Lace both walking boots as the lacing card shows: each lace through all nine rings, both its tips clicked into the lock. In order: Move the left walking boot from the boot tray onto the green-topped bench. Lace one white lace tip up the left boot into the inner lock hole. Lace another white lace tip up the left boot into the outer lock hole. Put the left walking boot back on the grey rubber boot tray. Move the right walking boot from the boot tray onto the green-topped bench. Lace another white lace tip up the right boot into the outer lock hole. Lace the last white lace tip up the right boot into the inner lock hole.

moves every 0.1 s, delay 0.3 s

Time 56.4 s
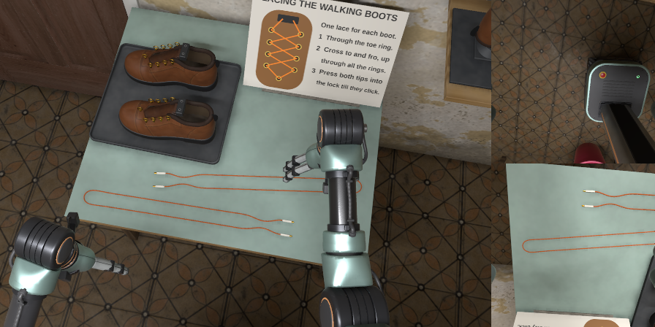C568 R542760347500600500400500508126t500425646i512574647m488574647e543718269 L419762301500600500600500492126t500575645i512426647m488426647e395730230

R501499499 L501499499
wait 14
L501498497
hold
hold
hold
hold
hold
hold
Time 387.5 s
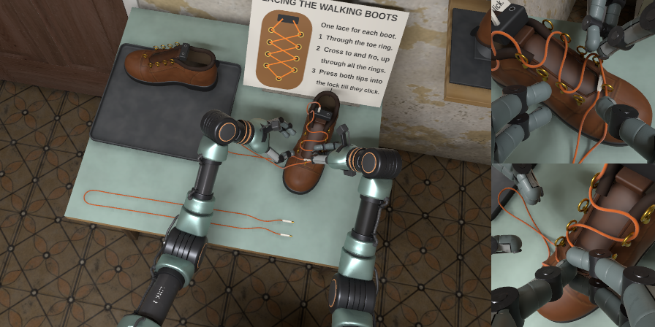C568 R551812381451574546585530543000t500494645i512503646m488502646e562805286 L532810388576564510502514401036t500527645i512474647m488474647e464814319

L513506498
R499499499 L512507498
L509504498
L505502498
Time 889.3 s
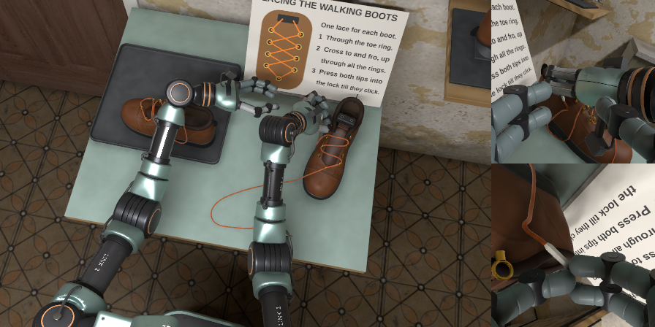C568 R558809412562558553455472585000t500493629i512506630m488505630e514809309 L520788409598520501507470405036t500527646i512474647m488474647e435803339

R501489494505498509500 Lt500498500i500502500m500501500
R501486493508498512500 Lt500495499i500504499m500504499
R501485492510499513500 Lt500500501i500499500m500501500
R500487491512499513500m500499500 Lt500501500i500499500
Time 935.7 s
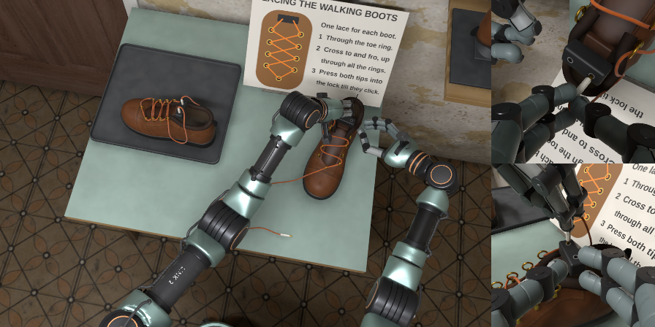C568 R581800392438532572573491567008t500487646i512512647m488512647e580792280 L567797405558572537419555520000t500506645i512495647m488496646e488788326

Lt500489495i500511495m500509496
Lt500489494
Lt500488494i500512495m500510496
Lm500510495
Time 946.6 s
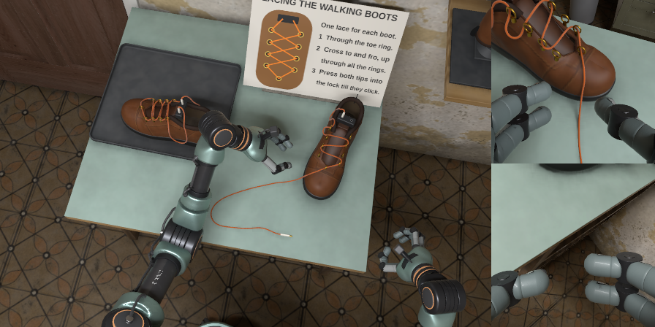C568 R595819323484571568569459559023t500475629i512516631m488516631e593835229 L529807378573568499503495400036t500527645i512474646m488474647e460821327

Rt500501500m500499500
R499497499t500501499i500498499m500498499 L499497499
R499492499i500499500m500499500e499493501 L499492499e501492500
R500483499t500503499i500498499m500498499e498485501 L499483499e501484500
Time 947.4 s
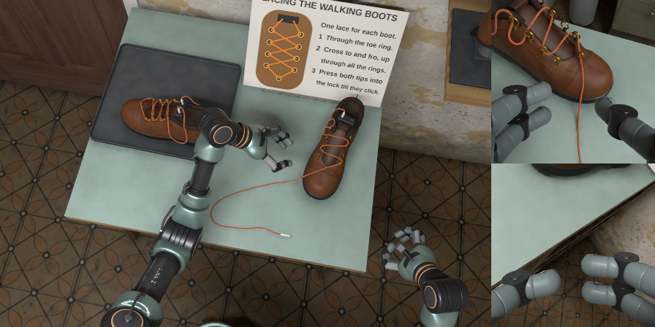C568 R595814323484571568569459559014t500483629i512514630m488514630e593829229 L529801378573568499503495400036t500527645i512474646m488474647e460816327

R500478499e499479501 L500478499e501479500
R500477499e499479501 L500477499e501478500
R500478499e498479501 L499478499e501479500
R499479499e498480501 L499479499e500479499
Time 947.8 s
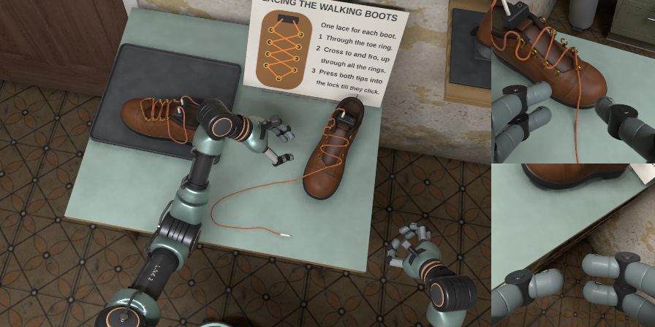C568 R595805323484571568569459560014t500484629i512515630m488515630e593822230 L529792378573568499503495400036t500527645i512474646m488474647e460808328

R499485499e496483498 L499484499e499482498
R499493499e496491498
hold
hold
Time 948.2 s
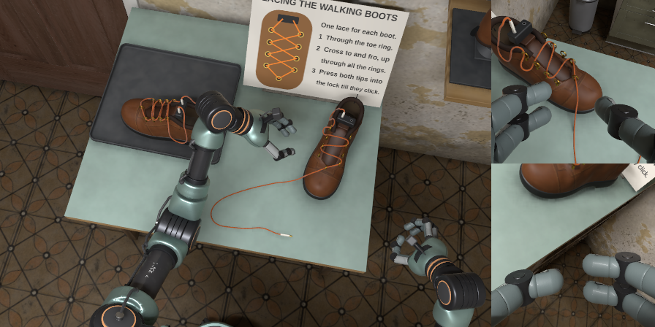C568 R595795323484571568569459559014t500484629i512515630m488515630e593811229 L529783378573568499503495400036t500527645i512474646m488474647e460798327

hold
hold
hold
B492503504
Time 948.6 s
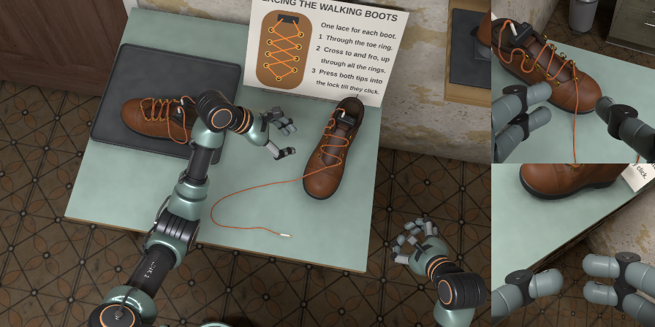C568 R595795323484571568569459560014t500484629i512515630m488515630e593811229 L529783378573568499503495400036t500527645i512474646m488474647e460797327

B479509510
B464515517
B453519522
B446522526
B444522526
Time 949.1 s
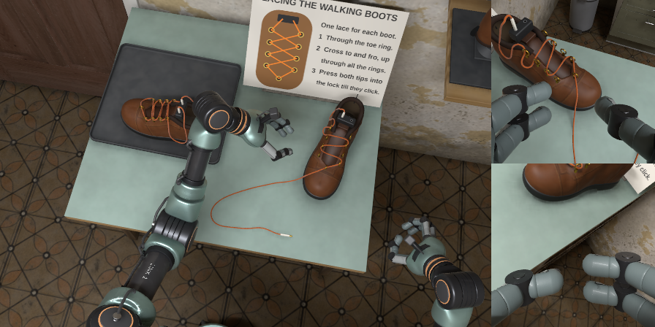C568 R590796322482572567568460561014t500484629i512515630m488515630e586811226 L523784376573569500505495400036t500527645i512474646m488474647e451797321

B449520524
B459516520
R503501502500500500500 B472512514
B487505507
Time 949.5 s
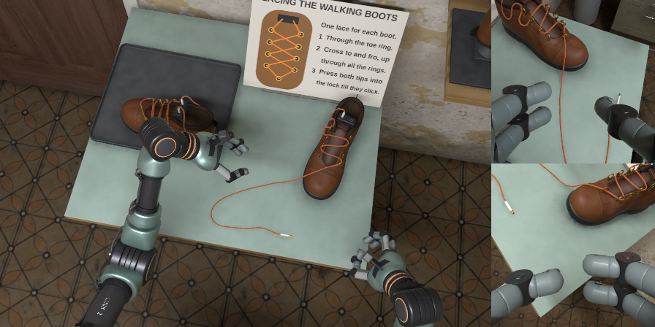C568 R563795312478571566563459565014t500484629i512515630m488515630e568811218 L492782361573568505512495401036t500527645i512474646m488474647e426797303

hold
hold
hold
hold
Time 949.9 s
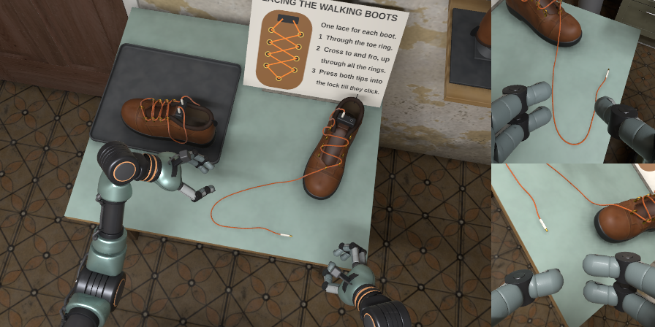C568 R551794308476571566561458567014t500484629i512515630m488515630e561811216 L479782355573568508515495401036t500527645i512474646m488474647e418797296

hold
hold
hold
hold
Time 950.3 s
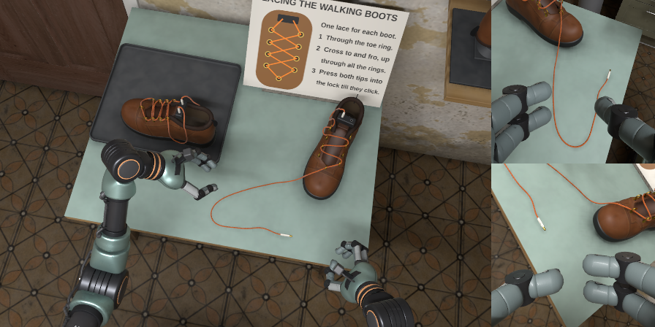C568 R553795309476571566561459568014t500484629i512515630m488515630e562811215 L480783355573568508515495401036t500527645i512474646m488474647e418797296

hold
hold
R500504505499502501500
R502511512496505502500
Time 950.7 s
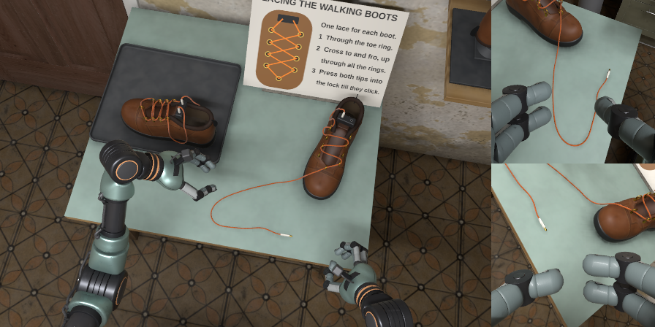C568 R553795309476571566561459568014t500484629i512515630m488515630e562811215 L480783355573568508515495401036t500527645i512474646m488474647e418797296

R501522523493509503500
R498530530490512504500
R490537533487513504500
R481539530485511503500
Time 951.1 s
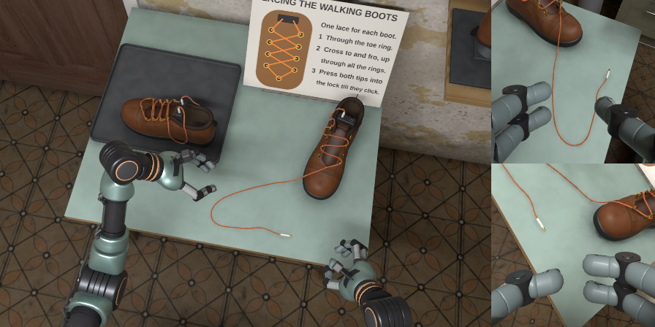C568 R554798312477573564565463566014t500484629i512515630m488515630e556813221 L480783355573568508515495401036t500527645i512474646m488474647e418797296

R471538525483509502500
R465535520483506500500
R461529515484504499500
R463523510486502498500
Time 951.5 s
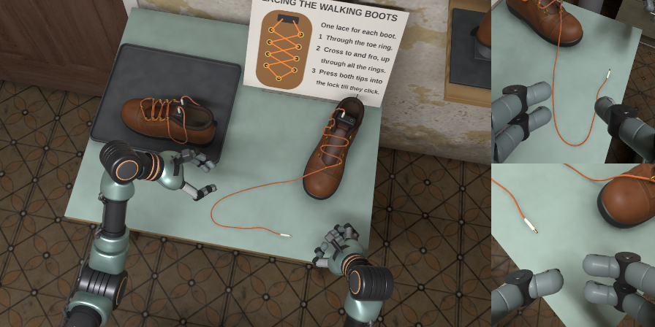C568 R551813324481582555576477561014t500484629i512515630m488515630e541814233 L480783355573568508515495401036t500527645i512474646m488474647e418797296

R472515505490501499500
R484508502495500499500
R494502500
R498500499500500500500
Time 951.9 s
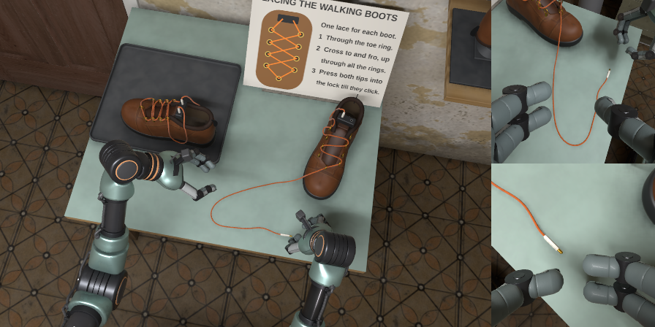C568 R536826331483592536580492559014t500484629i512515630m488515630e523810244 L480783355573568508515495401036t500527645i512474646m488474647e418797296

hold
hold
hold
hold
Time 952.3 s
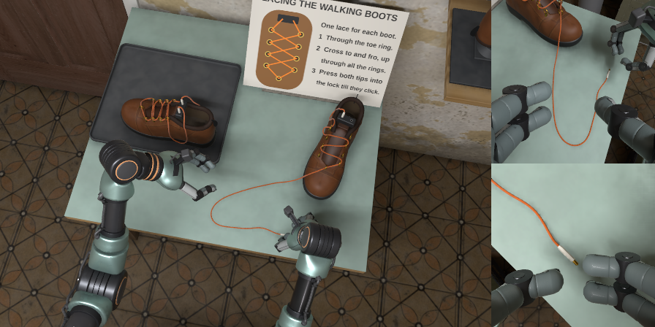C568 R532828332483594531580495560014t500484629i512515630m488515630e519809246 L480783355573568508515495401036t500527645i512474646m488474647e418797296

R501499499
R502499499
hold
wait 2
R499504500496501497500
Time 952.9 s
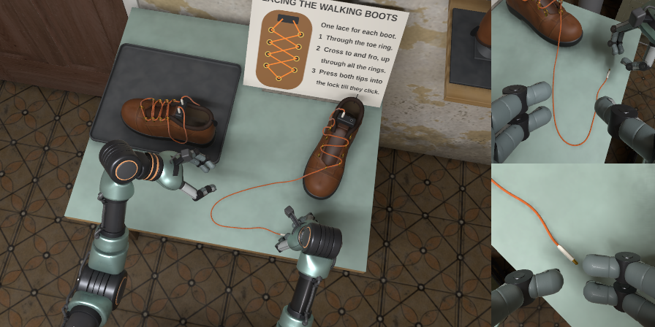C568 R532828332483594531580495560014t500484629i512515630m488515630e520809246 L480783355573568508515495401036t500527645i512474646m488474647e418797296

R499511500491501495500
R498520501485500491500
R499525502481500489500
R499522501483500490500
R499515500488501492500
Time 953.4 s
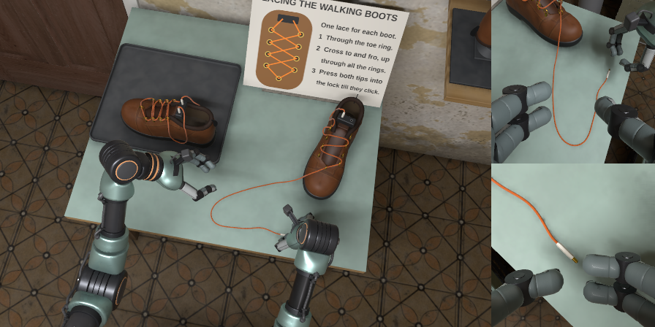C568 R532832332488597523581496559014t500484629i512515630m488515630e518806250 L480783355573568508515495401036t500527645i512474646m488474647e418797296

R500507498494501495500
R500501498498500498500
R500499499
hold
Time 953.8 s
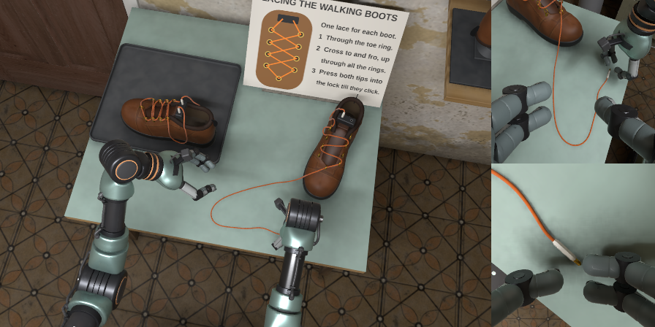C568 R532840332500600500581500559014t500484629i512515630m488515630e516799256 L480783356573568508515495401036t500527645i512474646m488474647e418797296

hold
hold
hold
R500502498
R500506499
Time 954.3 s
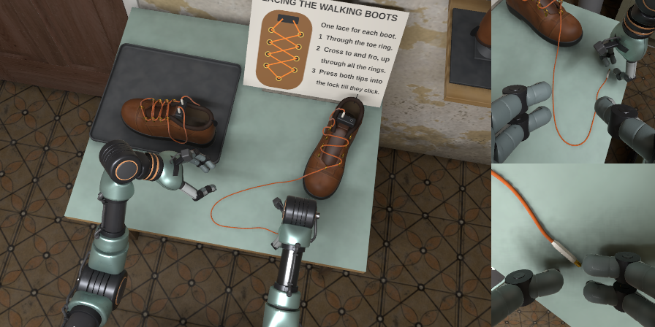C568 R532841332500600500580500559014t500484629i512515630m488515630e516799256 L480783355573568508515495401036t500527645i512474646m488474647e418797296

R500509499
R500509499500500501500
R500506499
R500503499
hold
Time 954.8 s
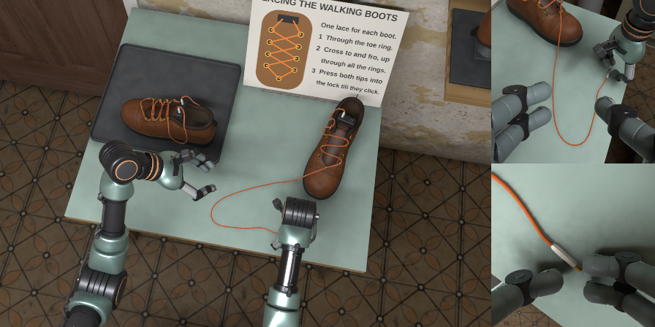C568 R532844332500600500580500559014t500484629i512515630m488515630e516799255 L480783355573568508515495401036t500527645i512474646m488474647e418797296

hold
Rt500504500i500496500m500496500
Rt500505500
Ri500495500m500495500
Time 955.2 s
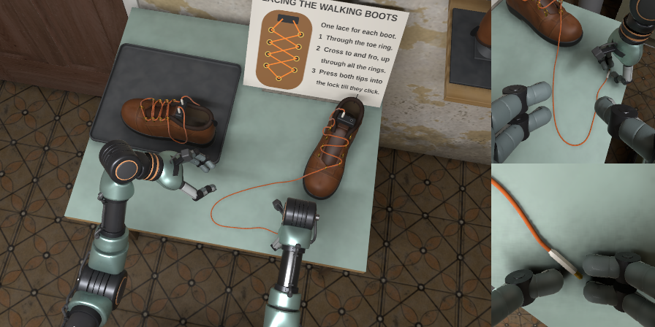C568 R532845332499600500580501559014t500484629i512515630m488515630e516799255 L480783355573568508515495401036t500527645i512474646m488474647e418797296

Rt500504500i500495500m500495500
Rt500503500i500495500m500495500
Rt500503500i500495500m500495500
Rt500503500i500496500m500496500
Rt500501500i500499500m500499500
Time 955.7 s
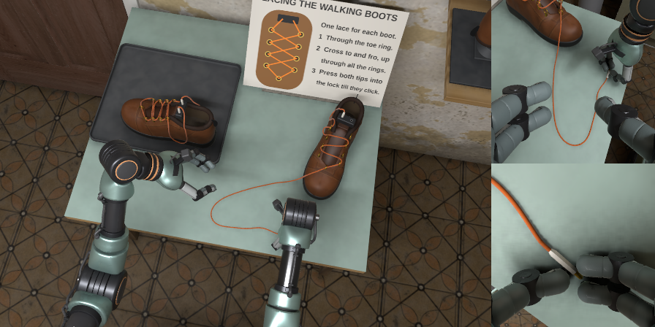C568 R532845332499600500580501559004t500489629i512510630m488510630e516799255 L480783355573568508515495401036t500527645i512474646m488474647e418797296

Rt500501499i500499499
Rt500502498i500498498m500499499
Rt500503497i500497498m500498498
R500495499t500503498i500496498m500497498
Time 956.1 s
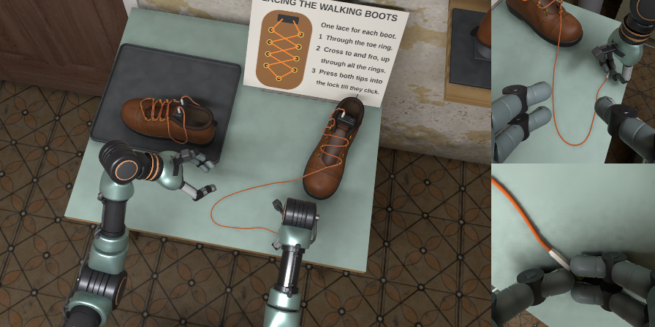C568 R532845332499600500580501559000t500492630i512506631m488505630e516799255 L480783355573568508515495401036t500527645i512474646m488474647e418797296

R500492498m500498499
R500491499t500502499i500497499
R500493499
hold
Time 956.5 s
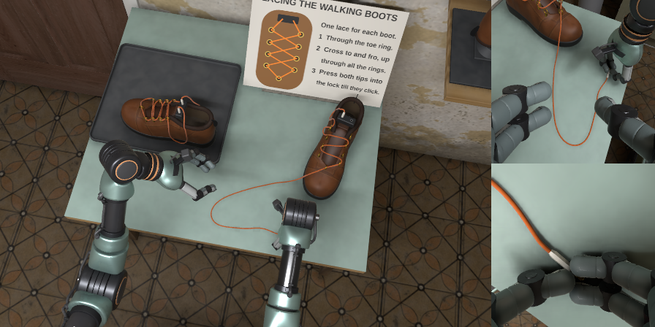C568 R532844332499600500580501559000t500493628i512506630m488504629e516799255 L480783355573568508515495401036t500527645i512474646m488474647e418797296

hold
hold
R501493499502500501500 L502500498503502501500
R501486499505500503500 L504502498506505502500
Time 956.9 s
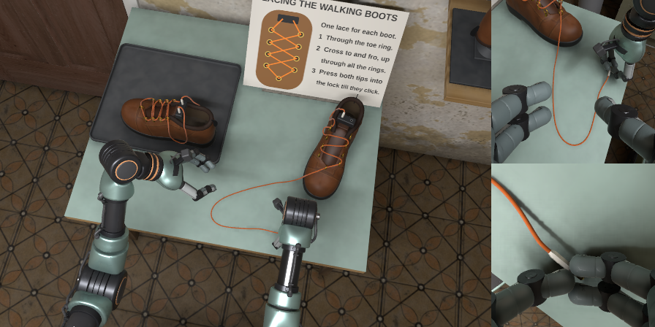C568 R532842332499600500580501559000t500492629i512506630m488503629e516799256 L480783355573568508515495401036t500527645i512474646m488474647e418797296

R500480499510501507500 L506504496510509504500
R498476499513503511500 L508506496513512505500
R492475502513508514500 L511507495516514506500
R485475505510513517500 L511508495517515507500
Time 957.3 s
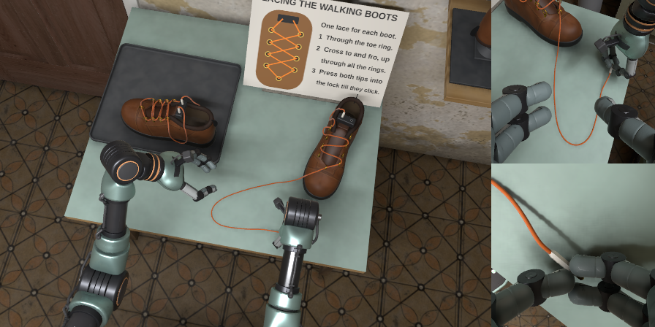C568 R532840333498600503580500559000t500492629i512506630m488503629e517800255 L481783355572569508512499401036t500527645i512474646m488474647e419797296

R476476508505518519500 L511507495517515507500
R471474510500521519500 L510507495517514507500
R468472510497522520500 L511508495517514507500
R468472507495522521500 L511508495517515506500
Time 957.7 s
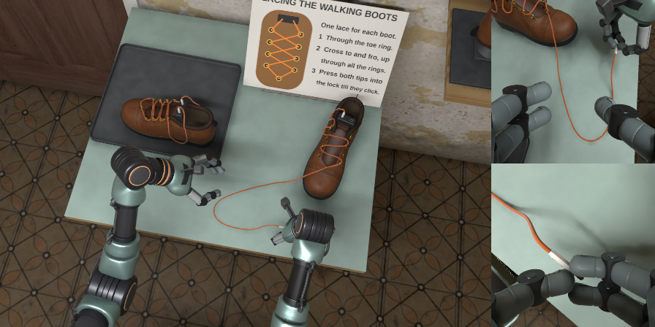C568 R527829335479595524587507548000t500492629i512506630m488503629e519804251 L485787353568572510489524403036t500527645i512474646m488474647e426799292

R469470505493521521500 L511507495517515506500
R469469504492520521500 L510508495517515507500
R473473503492516519500 L510509495515513506500
R479478502493513515500 L511509496512511505500
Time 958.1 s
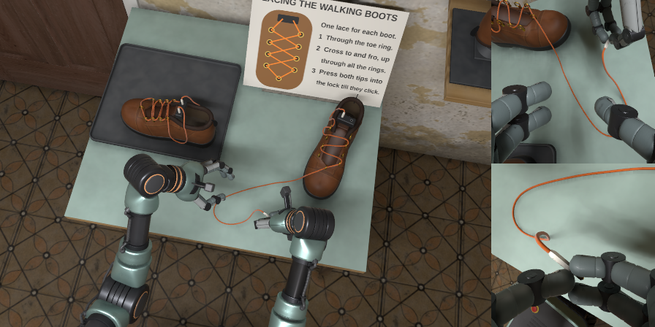C568 R516819339463588529592531522000t500492629i512506630m488503629e517802253 L489790352565574514470542414036t500527645i512474646m488474647e430801289

R488486500495508509500 L511510496507506503500
R493492500498504505500 L511511496503503502500
L510511496501501502500
R499499499500500501500 L509509497
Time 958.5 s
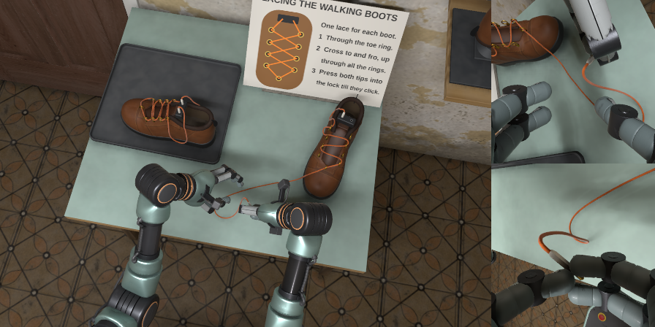C568 R503807342448579532582557494000t500492629i512506630m488503629e516799256 L494795350563576518450557434036t500527645i512474646m488474647e437803283

L507508497
L504505498
L501502498
hold
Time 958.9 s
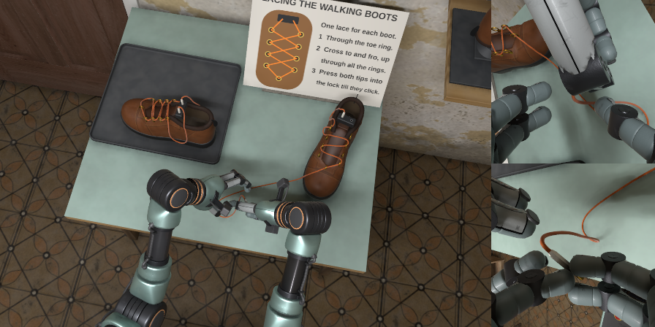C568 R502806342446578532580559492000t500492629i512506630m488503629e516799256 L498800349561577519448557436036t500527645i512474646m488474647e440804279

L500499499
hold
hold
Rt500501500i500497498 L500498499t500496500i500504500m500504500
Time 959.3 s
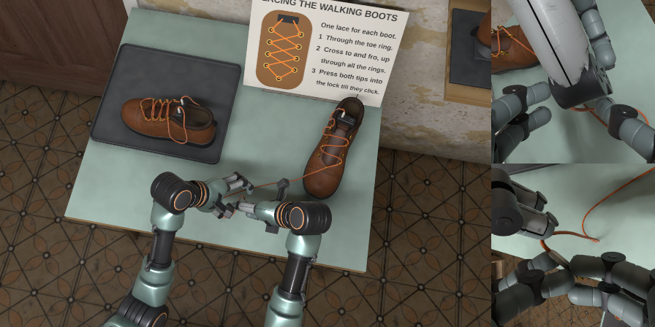C568 R502806342446578532580559492000t500492629i512506630m488503629e516799256 L499801349561577519448557436036t500527645i512474646m488474647e440804279

Lt500492500i500508500m500508500
L501498499t500496499i500503499m500503499
Lt500498500i500502500m500503500
Lt500495500i500504500m500505500
L500499499t500496501i500504501m500504501
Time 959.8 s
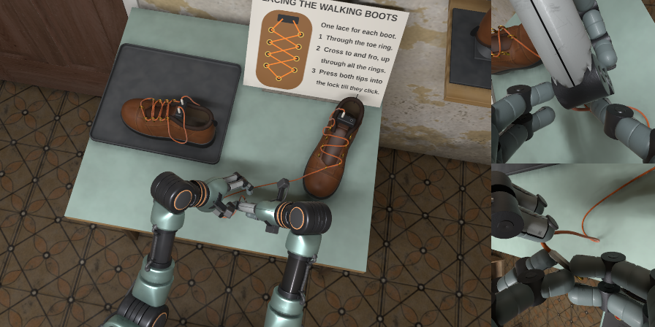C568 R502806342446578532580559492000t500492629i512506630m488503629e516799256 L499801349561577519448557436026t500522645i512479646m488479647e440804279

Lt500495500i500504500m500505500
Lt500495500i500505500m500505500
Lt500495500i500505500m500506500
Lt500495500i500505500m500505500
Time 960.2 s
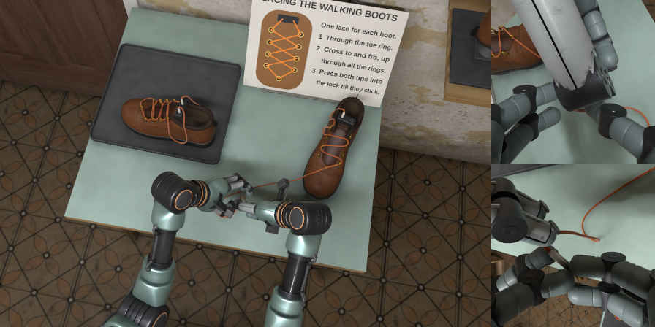C568 R502806342446578532580559492000t500492629i512506630m488503629e516799256 L499801349561577519448557436018t500518646i512482647m488483647e440804279

Lt500495500i500505500m500505500
Lt500495500i500505500m500506500
Lt500495500i500505500m500505500
Lt500495500i500505500m500506500
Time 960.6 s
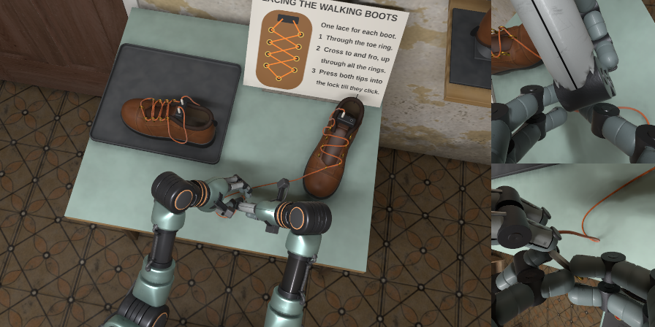C568 R502806342446578532580559492000t500492629i512506630m488503629e516799256 L499801349561577519448557436007t500512646i512487647m488489647e440804279

Rt500501500i500499499 Lt500495500i500505500m500506500
Rt500499500i500501500m500501500 Lt500494500i500506500m500506500
Rt500497500i500502500m500502500 Li500507499
Rt500496500i500504500m500504500 Lt500496498i500504498m500505498
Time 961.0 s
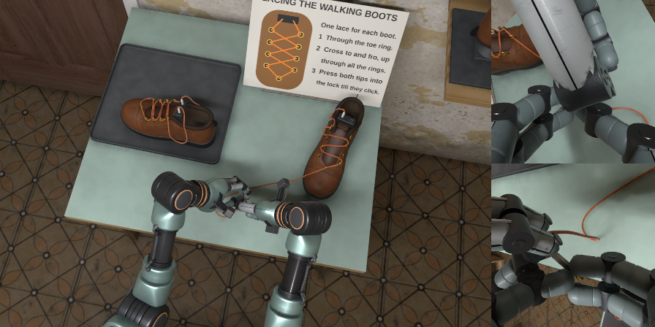C568 R502806342446578532580559492000t500492629i512506630m488503629e516799256 L499801349561577519448557436000t500507646i512492647m488494647e440804279

Rt500495500i500505500m500505500 Lt500491496i500507497m500508497
Rt500498500 Lt500492496m500507497
Rt500498500i500503500m500504501
Rm500504501
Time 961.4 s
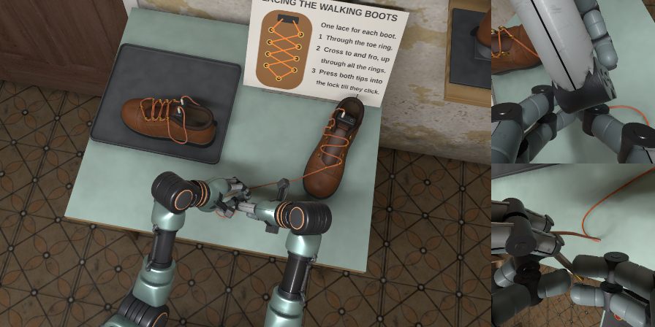C568 R502806342446578532580559492003t500488629i512509630m488507629e516799256 L499801349561577519448557436000t500506647i512494648m488496648e440804279

R502498497m500503501 L500499500499500500500
R505498494m500502501 L499498501497499500500
R509496489 L497497504493496498500
R513492486501499499500 L494497507488493496500
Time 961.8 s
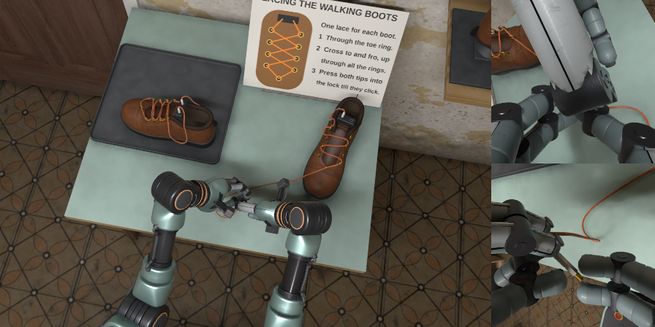C568 R503806342446578532580559492008t500487629i512512630m488511630e516799256 L499801349561577518448556435000t500506647i512494648m488497648e440804279

R514482488506496498500 L492496510482489494500
R513471493512493496500 L490495513478486493500
R506460502520488492500 L489494515476485492500
R501452510526484489500 L488494515475484492500t500492497
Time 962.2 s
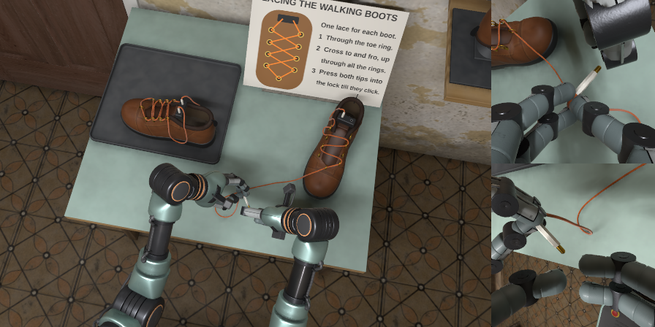C568 R507803337446577534581558496008t500487629i512512630m488512630e519801254 L497800352563577511457546422000t500506647i512494648m488497648e436801285

R496447515529482486500 L488495515475484492500t500491496i500507497m500506497
R495446515530482486500 L488495515475484492500i500508497m500507497
R495453511527485487500 L489495514475484492500t500490496
R496463507521489489500 L489495514475484492500t500489495i500509496m500508497
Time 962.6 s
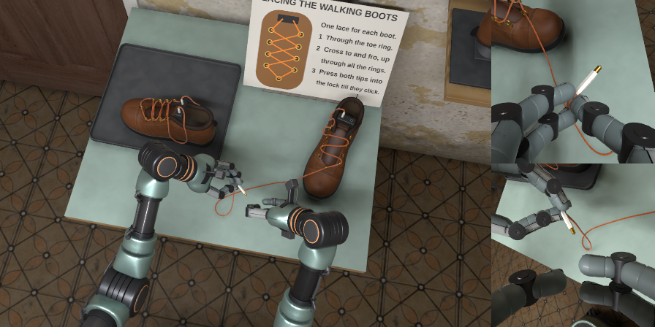C568 R509784341450572548587540529008t500487629i512512630m488512630e520796257 L493798358569573499480517404000t500506647i512494648m488497648e428795294

R498477503512493493500 L489495514475485492500i500510496
R499489501506497498500 L490495514476485492500t500489495m500507497
L491495512478486492500
L492496510482488494500
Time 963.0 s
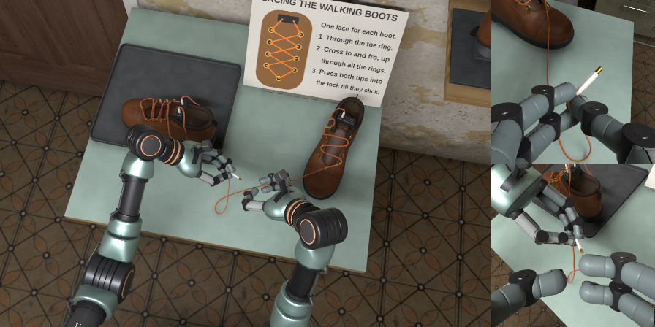C568 R508769345453565559584515552008t500487629i512512630m488512630e519792260 L490796364576565491500486401000t500505647i512494648m488500647e423790299

R500499498500500500500 L495497506489492496500
L497498502494496498500
hold
hold
